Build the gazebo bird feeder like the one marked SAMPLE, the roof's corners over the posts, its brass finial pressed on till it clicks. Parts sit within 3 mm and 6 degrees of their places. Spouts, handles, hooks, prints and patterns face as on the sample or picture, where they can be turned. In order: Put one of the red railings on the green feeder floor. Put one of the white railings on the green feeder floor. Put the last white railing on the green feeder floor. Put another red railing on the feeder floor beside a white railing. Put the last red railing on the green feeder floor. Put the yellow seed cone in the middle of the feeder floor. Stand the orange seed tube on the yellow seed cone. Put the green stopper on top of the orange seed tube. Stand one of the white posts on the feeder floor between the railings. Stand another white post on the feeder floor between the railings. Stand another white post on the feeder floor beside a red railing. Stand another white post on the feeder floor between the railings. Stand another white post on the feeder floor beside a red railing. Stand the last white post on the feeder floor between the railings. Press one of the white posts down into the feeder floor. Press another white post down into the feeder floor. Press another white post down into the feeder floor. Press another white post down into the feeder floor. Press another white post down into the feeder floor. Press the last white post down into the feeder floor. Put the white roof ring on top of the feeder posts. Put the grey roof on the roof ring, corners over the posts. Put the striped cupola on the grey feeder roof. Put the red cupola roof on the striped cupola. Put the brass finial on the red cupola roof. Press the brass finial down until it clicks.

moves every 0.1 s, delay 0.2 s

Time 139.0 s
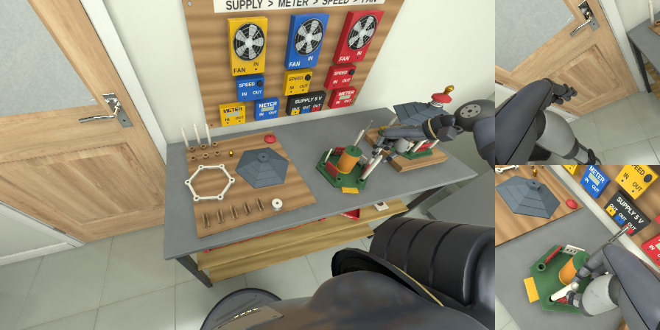C550 R609611352492599489439504579003t515533624i516558626m507544567r490541559l479540554e628572262 L383571282500600500539500408096t515512623i521394624m504394625r487393622l472396602e366549188

R500499500
hold
R500503500
R500506500
R500506500
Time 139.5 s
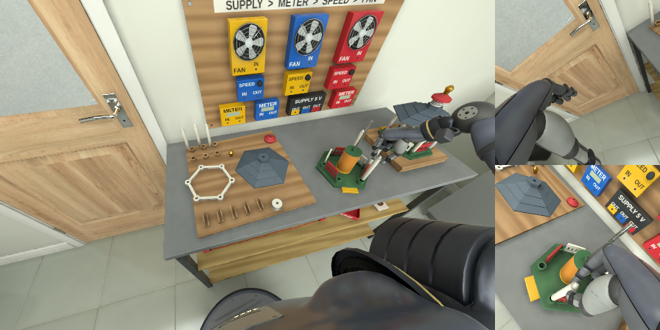C550 R609612352492599489439504579003t515533624i516558626m507544567r490541559l479540554e628572262 L383571282500600500540500408096t515512623i521394624m504394625r487393622l472396602e366549188

R500505500
R500503500e499504499
hold
hold
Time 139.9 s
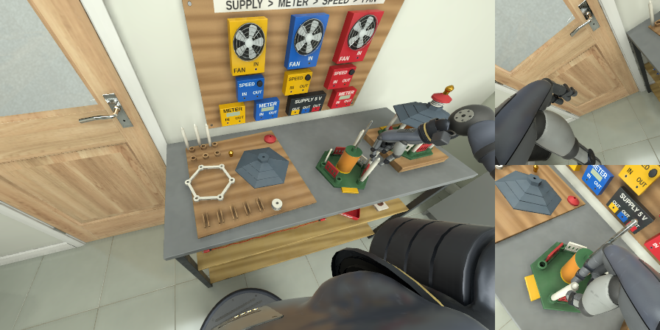C550 R609614352492599489439504579003t515533624i516558626m507544567r490541559l479540554e628572262 L383571282500600500540500408096t515512623i521394624m504394625r487393622l472396602e366549188

hold
hold
R500501500
R500502500
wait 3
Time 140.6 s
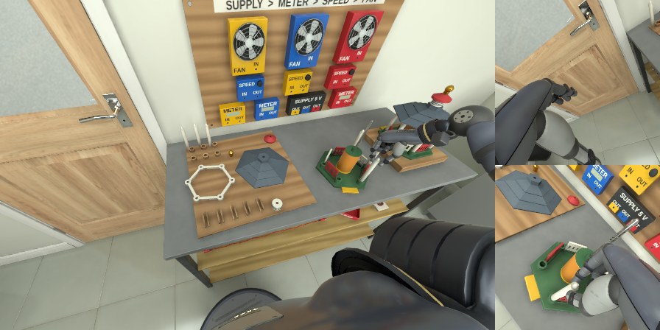C550 R609614353492599489439504579003t515533624i516558626m507544567r490541559l479540554e628573262 L383571282500600500540500408096t515512623i521394624m504394625r487393622l472396602e366549188

R500500500t501503499i501497499
Rt500501500i500500501
R500499500t500499500i500502500
R500497500t500497500i500502499
R500489500t500496500i499503499
R498481499t500494500i499508500m500500502r500500502l500500501
R492478499t500497500i499507500m500500504r500498503l500500503
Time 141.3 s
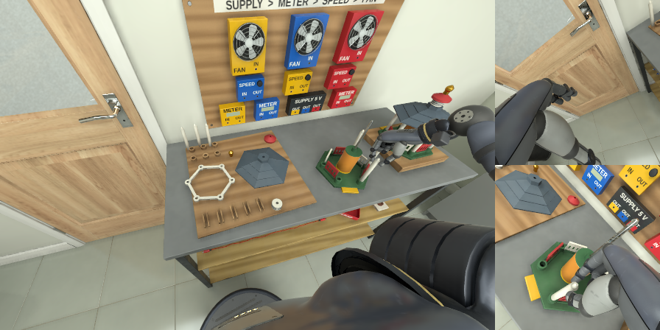C550 R609614352492599489439504579006t515531624i516559626m507544567r490541559l479540554e628573262 L383571282500600500539500408096t515512623i521394624m504394625r487393622l472396602e366549188

R483480500m500500505r500498503
R468486500500501500500m500499504r500499503l500500503e500499503
R455493500m499500502e500500503
R448497500501502501500m499500502r500500502e500498505
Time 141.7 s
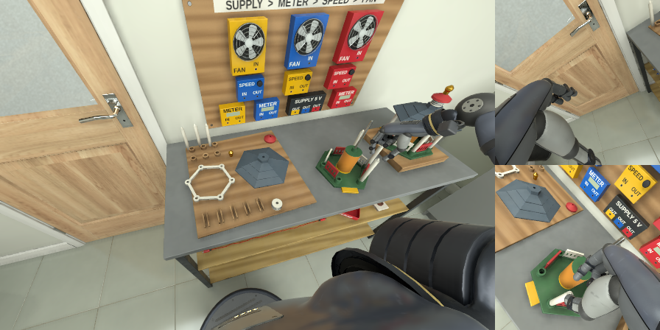C550 R606605352492599489439504579014t515527624i515567625m507544571r490540562l478540556e628571263 L383571282500600500540500408096t515512623i521394624m504394625r487393622l472396602e366549188

R446500501r500500502l500500501e500494510
R446501503500501501500e500491516
R446501506500501500500t500499500l500499501e499488524
R447501508500502500500r500501501l501499501
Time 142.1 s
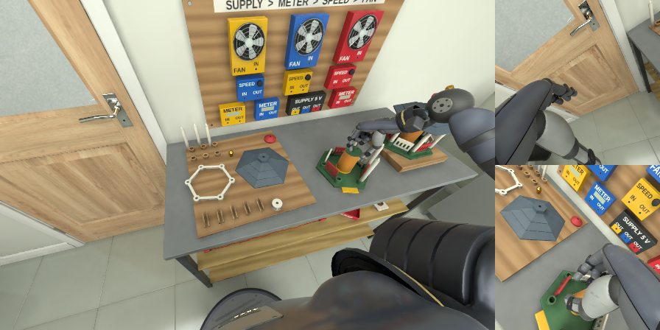C550 R584604353491599490441503581014t515527624i515568625m506543573r490540565l478540558e628570265 L383571282500600500539500408096t515512623i521394624m504394625r487393622l472396602e366549188

R447501510500502501500
R448502512501502501500
R448502513
R449501515501502501500
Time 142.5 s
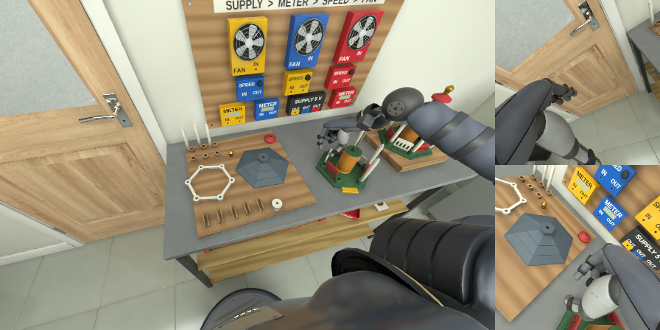C550 R561604356491599490443503582015t515526624i515568625m506543574r490540566l479539560e627562278 L383571282500600500540500408096t515512623i521394624m504394625r487393622l472396602e366549188

R449501515
R448501516
R448501516500502500500
R449501516
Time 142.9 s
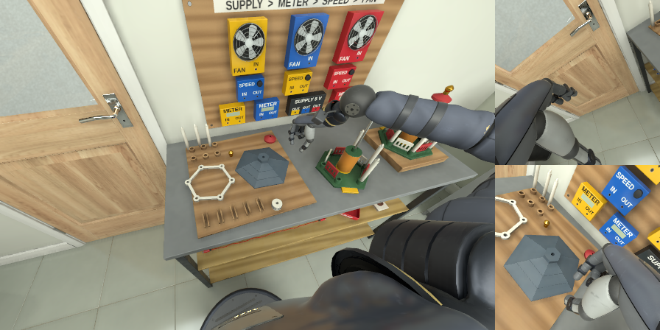C550 R539605363490599491445502583015t515526624i515568625m506543574r490540566l479539560e620550298 L383571282500600500540500408096t515512623i521394624m504394625r487393622l472396602e366549188

R449501517501502501500
R449501518
R449500518501502501500
R450501518
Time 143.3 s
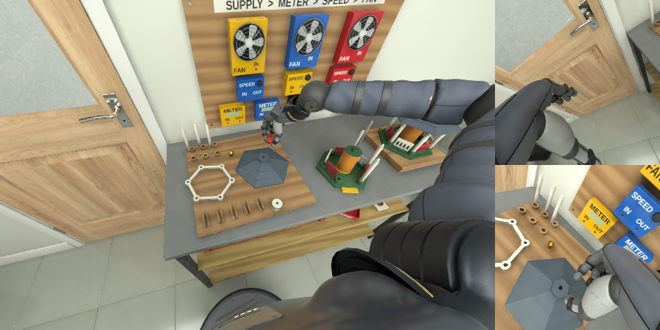C550 R516606370490599491446502584015t515526624i515568625m506543574r490540566l479539560e604541317 L383571282500600500540500408096t515512623i521394624m504394625r487393622l472396602e366549188

R450501518501502501500
R450501518e450494522
R450501519
R450501519501502500500
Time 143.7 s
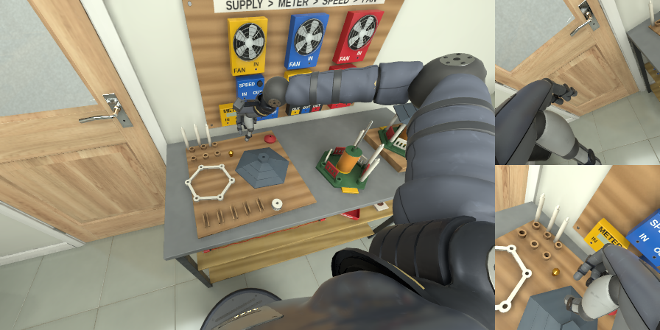C550 R494606379489599492449502586015t515526624i515568625m506543574r490540566l479539560e584538330 L383571282500600500540500408096t515512623i521394624m504394625r487393622l472396602e366549188

R450501518
R450501518501502500500
R450502518e445507505
R450502519501501501500e445510501
